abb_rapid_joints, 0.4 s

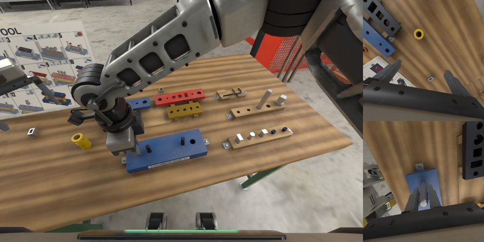R joints 112 -16 -112 93 -68 63 -5, 293 135 933, 0 0 -100, 97 23 0, 22. L joints 130 85 -123 111 -84 95 -104, 359 411 1011, 0 0 -100, -77 64 0, 110. Torso joints 417. Base. Head 0 52. Camera 115 0 1283, 62 0 -79, 0 -100 0
T_ROB_R: MoveAbsJ [111.7,-15.7,-112.1,92.6,-67.9,62.8,-4.8], vmax, fine, tool0;
T_ROB_R: g_MoveTo 22.4;
T_ROB_L: MoveAbsJ [130.2,84.6,-123.0,111.0,-84.2,95.2,-104.3], vmax, fine, tool0;
T_ROB_L: g_MoveTo 110.0;
Set_torso [416.9];
Set_base [0.0,0.0,0.0];
Set_head [0.1,52.0];

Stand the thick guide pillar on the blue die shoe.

T_ROB_R: MoveAbsJ [116.9,-10.2,-105.8,94.8,-63.5,69.2,-7.4], vmax, fine, tool0;
T_ROB_L: MoveAbsJ [130.2,84.5,-123.0,111.0,-84.2,95.2,-104.3], vmax, fine, tool0;
Set_base [-0.2,0.1,0.0];
